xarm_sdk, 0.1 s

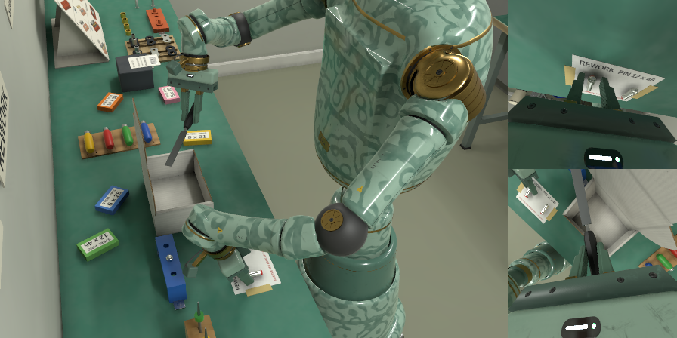R 440 -144 242, 17 27 -95, 86 -52 0, 18. L 391 180 16, -43 -2 -90, 4 -100 0, 29. Base. Camera 616 898 984, -24 -72 -65, -96 29 3
right.set_servo_cartesian([439.9, -143.6, 241.5, 179.9, -18.7, 58.9])
right.set_gripper_position(142)
left.set_servo_cartesian([390.9, 180.1, 16.0, -179.8, 25.5, 2.5])
left.set_gripper_position(223)
base.move(0.0, 0.0, 0.0)

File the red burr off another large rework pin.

right.set_servo_cartesian([440.3, -143.5, 241.5, 179.9, -18.7, 58.9])
right.set_gripper_position(0)
left.set_servo_cartesian([391.1, 180.2, 14.5, -179.4, 25.2, 2.6])
left.set_gripper_position(0)
